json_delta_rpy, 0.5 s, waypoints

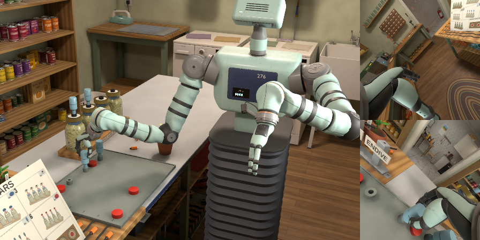R 312 -622 89, 0 0 -100, -16 -99 0, 27, tips 13 19 104, 17 59 106, 3 59 106. L 555 109 322, 0 0 -100, -100 0 0, 81, tips 13 10 103, 18 -89 104, 3 -90 105. Base. Camera 1640 263 901, -87 -31 -39, -34 94 2

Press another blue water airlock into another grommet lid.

{"right": {"position": {"x": -0.1, "y": 0.4, "z": -2.5}, "grip": 0.11, "thumb": {"thumb_x": 4.0, "thumb_y": 34.0, "thumb_z": -15.1}, "index": {"index_x": -0.9, "index_y": -22.5, "index_z": -9.2}, "middle": {"middle_x": -0.1, "middle_y": -10.8, "middle_z": -5.3}}, "left": {"position": {"x": 0.0, "y": 0.2, "z": 0.0}, "rotation": {"roll": 0.0, "pitch": -0.1, "yaw": 0.0}}, "base": {"forward": 0.2, "left": 0.0, "turn_left": 0.0}}
